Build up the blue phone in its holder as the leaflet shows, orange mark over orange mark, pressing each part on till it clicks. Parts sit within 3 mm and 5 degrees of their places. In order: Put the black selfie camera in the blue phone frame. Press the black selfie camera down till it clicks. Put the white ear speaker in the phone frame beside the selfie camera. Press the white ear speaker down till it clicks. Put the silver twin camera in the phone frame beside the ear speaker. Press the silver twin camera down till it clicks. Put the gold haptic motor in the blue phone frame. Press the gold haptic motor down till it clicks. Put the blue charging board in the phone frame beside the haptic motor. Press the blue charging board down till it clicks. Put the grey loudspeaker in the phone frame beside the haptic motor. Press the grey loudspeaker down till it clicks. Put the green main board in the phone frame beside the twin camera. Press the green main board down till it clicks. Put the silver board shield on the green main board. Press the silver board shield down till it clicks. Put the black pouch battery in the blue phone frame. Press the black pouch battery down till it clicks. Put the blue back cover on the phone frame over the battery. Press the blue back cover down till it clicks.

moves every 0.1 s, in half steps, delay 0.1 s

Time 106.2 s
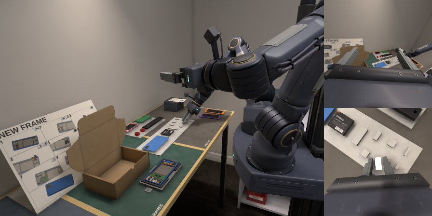C519 R528634568443581489482500598019e608523574 L510527404452507587587490549110e603494387

hold
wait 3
R501488497
R498476492
R494462478500504500500
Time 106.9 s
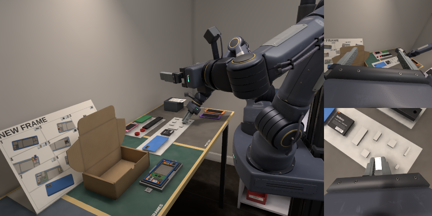C519 R528632567442581489482500598017e608521572 L510527404452508587587490549110e603494387

R491454462500506500500
R482450431500510500500
R474452406500514500500
R469460395500516500500
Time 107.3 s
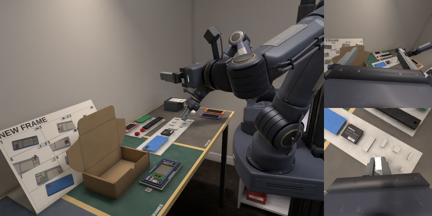C519 R524622556442581493488500599017e603510561 L511527404452507587587490549110e603494387

R466468390500516500500
R467476387500516500500e443476443
R469482386500516500500e441488451
R468488384500516500500e433496450
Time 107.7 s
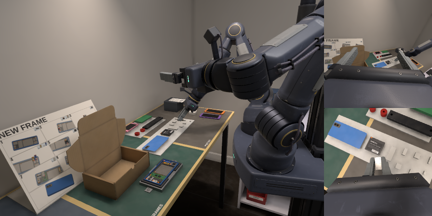C519 R517616532442581500500500600017e591504547 L510527404452507587587490549110e603494387

R465490383501516502500e428500444
R464492382501516502500e425504437
R468494384500516500500
R467496387500516500500
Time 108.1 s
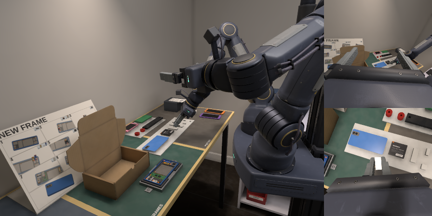C519 R509614507442581508513500599017e575505534 L510527404452507587587490549110e603494387

R466498385498518501500
R468502389498518501500
R469504386500516500500
R468506384500516500500
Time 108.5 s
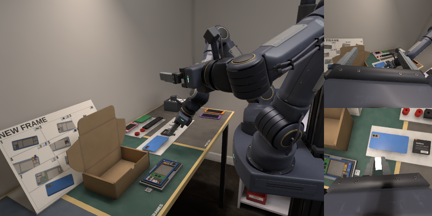C519 R502615482444581516526500596017e560511516 L510527404452507587587490549110e603494387

R466508385499516503500
R468512389499516503500
R469516391500516500500
R469520391500516500500
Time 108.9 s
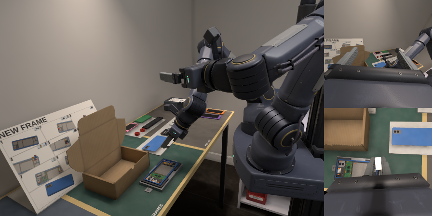C519 R494618457446581523539500592017e550522495 L510527404452507587587490549110e603494387

R470524397499516503500
R478528418499512503500
R484526445498508501500
R490520471498504501500
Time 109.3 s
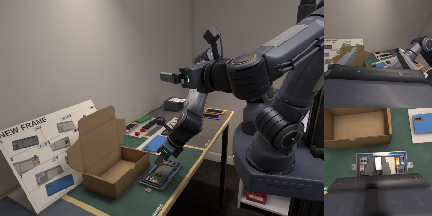C519 R488624436449581529548499588017e546535478 L510527403452507587587490549110e603494387

R496514487
R498508496
R500504500
hold
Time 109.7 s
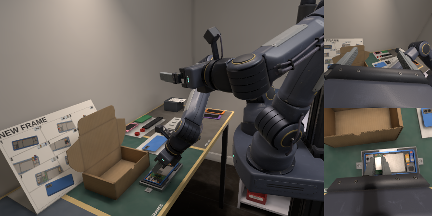C519 R487627433449581529549500587017e546537476 L510527404452507587587490549110e603494387

hold
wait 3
R504498503
R504498505
hold
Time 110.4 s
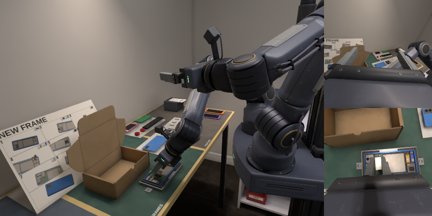C519 R487627433449581529549500587017e546537476 L510527404452507587587490549110e603494387

hold
hold
R503510501
R503522501
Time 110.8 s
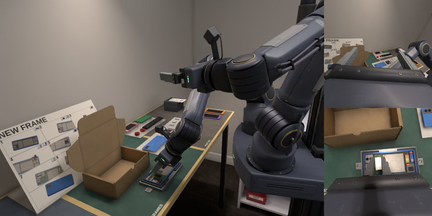C519 R487628434449581529549500587017e546538476 L510527404452507587587490549110e603494387

R503520501
R503514501
R503508501
hold
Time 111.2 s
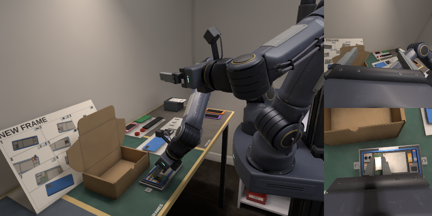C519 R487631434449581529549500587017e545540475 L510527404452507587587490549110e603494387

R503502501
R503502501500500500510
R503502501500500500505
hold
hold
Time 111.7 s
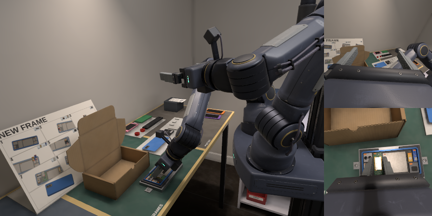C519 R487632433449581529549500587027e545540475 L510527404452507587587490549110e603494387

hold
hold
hold
R501490502
R503484501
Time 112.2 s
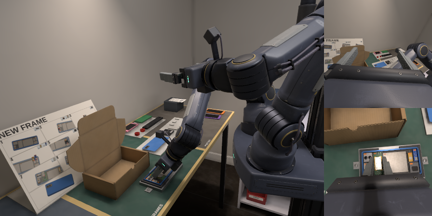C519 R487631433449581529549500587022e545540475 L510527404452507587587490549110e603494387

R503488501
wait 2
R503498501500500500485
R504498500500500500478
hold
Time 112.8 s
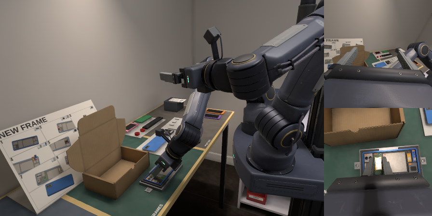C519 R487630433449581529549500587022e545539475 L510527404452507587587490549110e603494387

hold
hold
hold
hold
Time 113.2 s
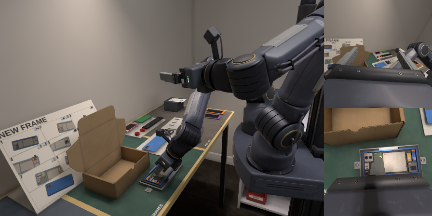C519 R487630433449581529549500587000e545539475 L510527404452507587587490549110e603494387

hold
R501500502
R501504502
R504510503
R503514501
R503516501
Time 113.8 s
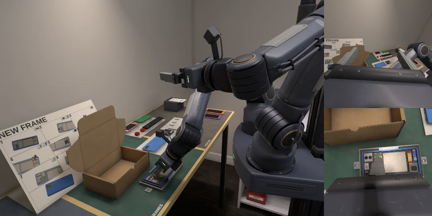C519 R487631433449581529549500587000e545540475 L510527404452507587587490549110e603494387

R504520503
R504522503
hold
R504516503
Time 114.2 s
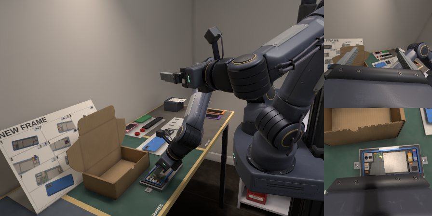C519 R487631433448580529550500587000e545540474 L511527404452507587587490549110e603494387

R504508503
R504506503
R504502503
hold
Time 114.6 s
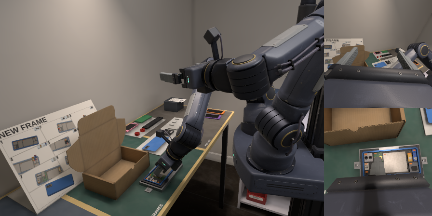C519 R487631433448581529549500587000e545540475 L510527404452507587587490549110e603494387

hold
R504508503
R504516503
R504522503
R504526503
R504528503
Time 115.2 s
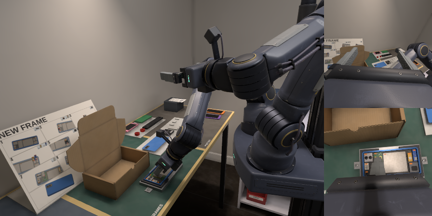C519 R487631433448580529550501587000e545540474 L511526404452507587587490549110e603494387

hold
R503518501
R504510503
R504504503
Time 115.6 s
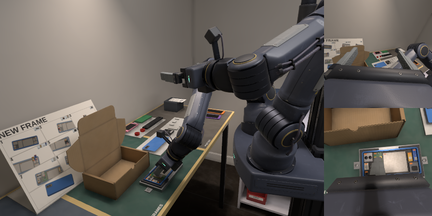C519 R487631433448580530550500587000e545540474 L511527404452507587587490549110e603494387

R504500503
hold
hold
R503488505
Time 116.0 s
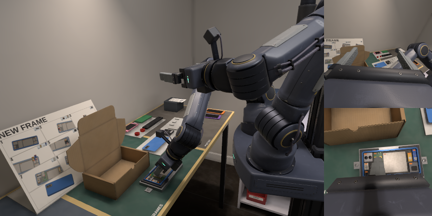C519 R487631433449581529549500587000e545540475 L510527404452507587587490549110e603494387

R503474512500500500540
R505462524500500500540
R508458543500500500540
R510460571500500500540
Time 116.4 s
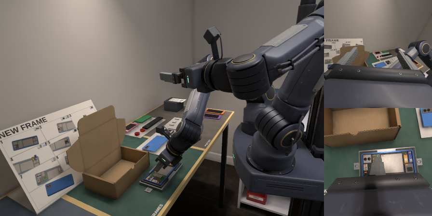C519 R488625437449581529549500587000e546533481 L510527404452507587587490549110e603494387

R513466591500500500540
R514476602500500500540
R514482607500500500540
R517490607500500500527
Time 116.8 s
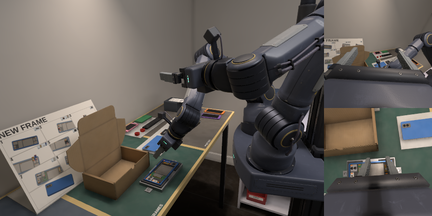C519 R490619457448581529549500587055e550522497 L510527404452507587587490549110e603494387

R515494604
R515496604500498500500
R516498606
R515502608
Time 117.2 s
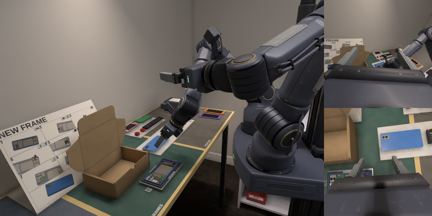C519 R493618480448581528548501588075e555515513 L510527404452507587587490549110e603494387

R515506604
R516508606
R514508607
R513510605500498500500
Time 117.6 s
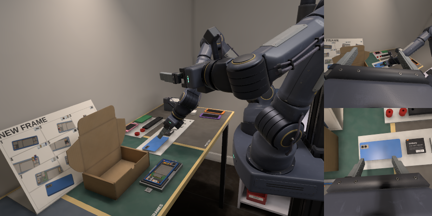C519 R496619503448581528548500588075e561512526 L510527404452507587587490549110e603494387

R515514604
R516518601
R515520599
R511518577
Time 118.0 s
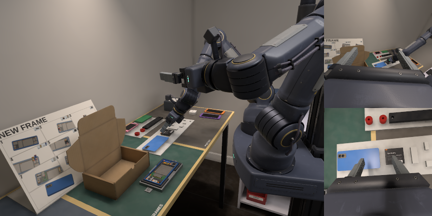C519 R499623526448581527547500588075e567512537 L510527404452507587587490549110e603494387

R508518554
R505512529
R503508512
hold
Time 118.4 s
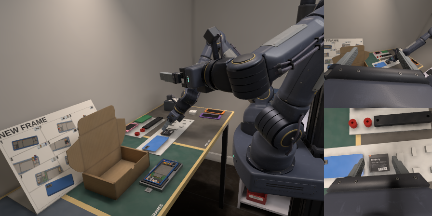C519 R500627536448581527547500588075e567513541 L510527404452507587587490549110e603494387

hold
hold
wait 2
R501500497
hold
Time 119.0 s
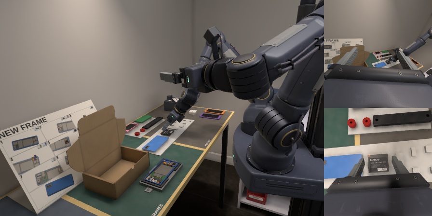C519 R500627536448581528547500588075e567514541 L510527404452507587587490549110e603494387

hold
hold
R501508502
R500518500
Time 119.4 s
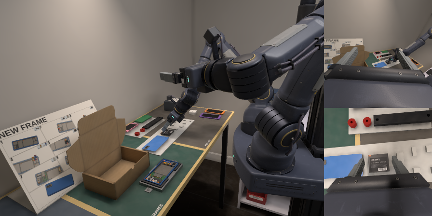C519 R500628536448581528547500588075e566514541 L510527404452507587587490549110e603494387

R500520500
R502516499
R503512501
R503508501
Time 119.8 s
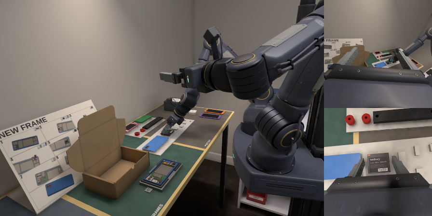C519 R500632536448581527547500588075e564517542 L510527404452507587587490549110e603494387

hold
R502502499
R502500499500500500487
hold
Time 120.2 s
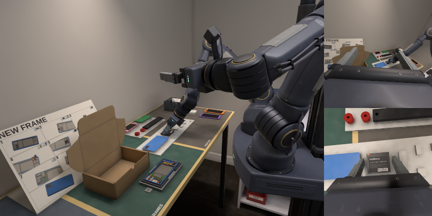C519 R500633535448581527547500588075e563518542 L510527404452507587587490549110e603494387

R501498502
hold
hold
hold
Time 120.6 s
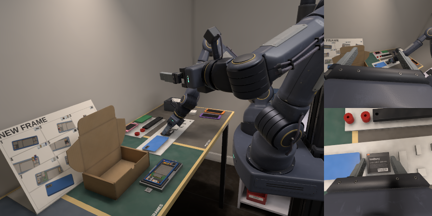C519 R500633536448581527547500588065e563518542 L510527404452507587587490549110e603494387

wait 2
R502490499
R502480495
R503468483
R506460466
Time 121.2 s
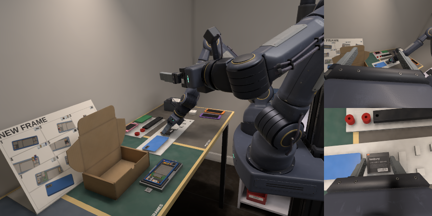C519 R500630535448581527547500588065e565515540 L510527404452507587587490549110e603494387

R514456442
R524458422
R531468409
R538476404
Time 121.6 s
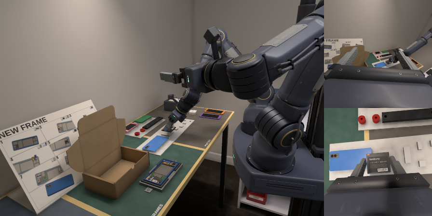C519 R503621521448581527547500588065e568509533 L510527404452507587587490549110e603494387

R538484404
R533488404500502500500
R525490401
R513492400
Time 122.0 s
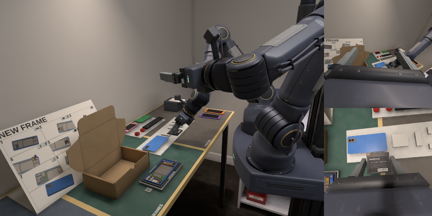C519 R510618499448581528548500588065e565508521 L510527404452507587587490549110e603494387

R499496398
R485500401500502500500
R470504403
R460506404e458538441
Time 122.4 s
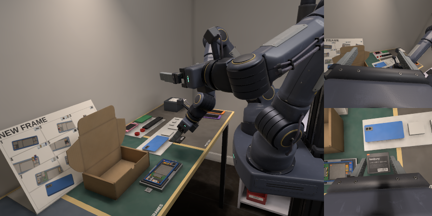C519 R509618478449581529549500587065e558513507 L510527404452507587587490549110e603494387

R453508409
R453510414
R456516410
R463520416
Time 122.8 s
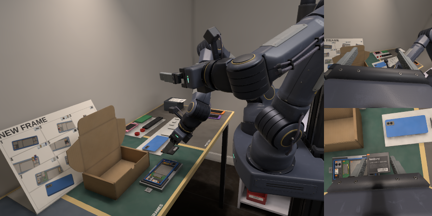C519 R498620457449581529549500587065e550523493 L510527404452507587587490549110e603494387

R475524434
R488524457
R497518479
R502510495500502500500
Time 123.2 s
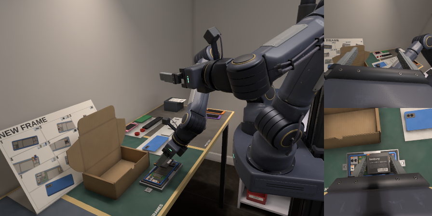C519 R493626444449581529549500587065e547530484 L510527404452507587587490549110e603494387

R502504499
R503500501498500501500
hold
hold
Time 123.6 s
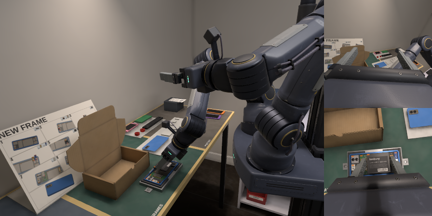C519 R493626444449581529549500587065e546531484 L510527404452507587587490549110e603494387

hold
hold
R503510501
R503518501499500498500
R501518502
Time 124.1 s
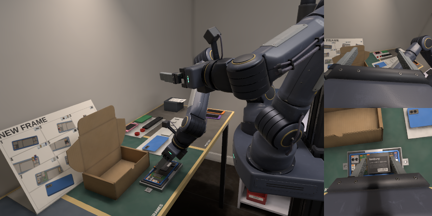C519 R494628444449581529549500587065e546532484 L510527404452507587587490549110e603494387

R501512502
R503508501
R503504501
hold
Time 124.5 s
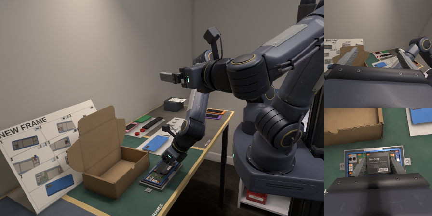C519 R493631444450582529549500587065e545533483 L510527404452507587587490549110e603494387

R503498501500500500505
R503498501
hold
hold
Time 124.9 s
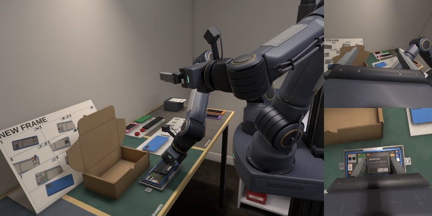C519 R493631444450582529549500587070e545533483 L510527404452507587587490549110e603494387

hold
R503494501
R503492501
R503494501
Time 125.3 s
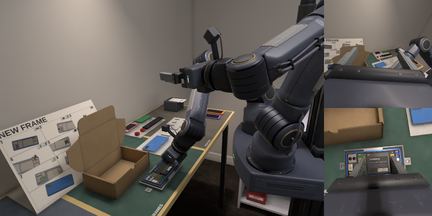C519 R493630444450582529549500587070e545533483 L510527404452507587587490549110e603494387

hold
hold
R501498502
R501498502498500501460
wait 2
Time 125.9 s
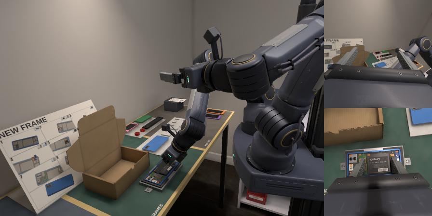C519 R493630444450582528549501587070e545533484 L510527404452507587587490549110e603494387

R501498502
hold
hold
hold
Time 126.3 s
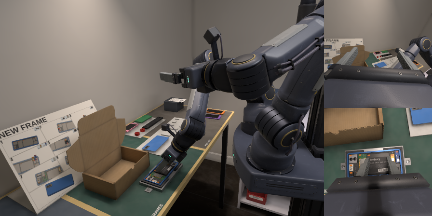C519 R493630444450582528549501587031e545533484 L510527404452507587587490549110e603494387

hold
R503498501501500502496
hold
hold
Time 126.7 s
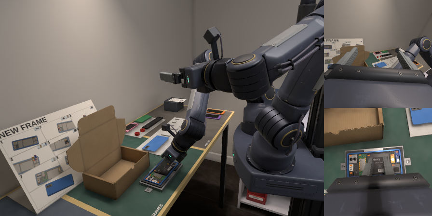C519 R493630444449581528549501587026e545533483 L510527404452507587587490549110e603494387

R503502501
R503506501
R503510501
R503512501
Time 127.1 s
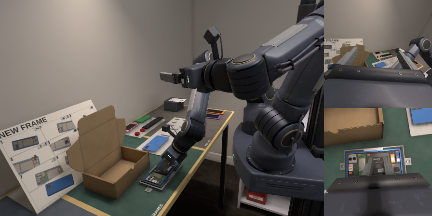C519 R493631444449581529550501587026e545533483 L510527404452507587587490549110e603494387

R503518501
R503520501499500498500
R503522501
hold
R503516501
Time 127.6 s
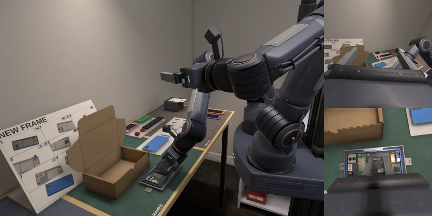C519 R493631444448580529550501587026e545534482 L511527404452507587587490549110e603494387

R503508501
R503504501
R503502501
hold
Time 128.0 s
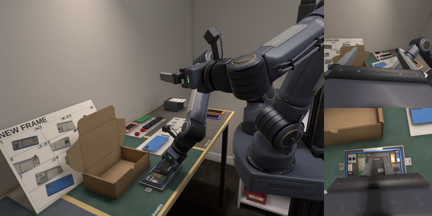C519 R493631444449581529550500587026e545533483 L510527404452507587587490549110e603494387

hold
R500488504499496498500
R499472512499492498540
R499462530500480500540
R497464548498464501540
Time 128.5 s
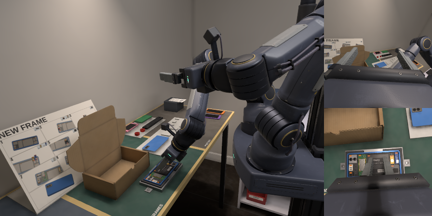C519 R493628445448582526545500589028e546529488 L510527404452507587587490549110e603494387

R490470567498450501540
R489478581500438500535
R489486588500432500500
R492492588500432500500
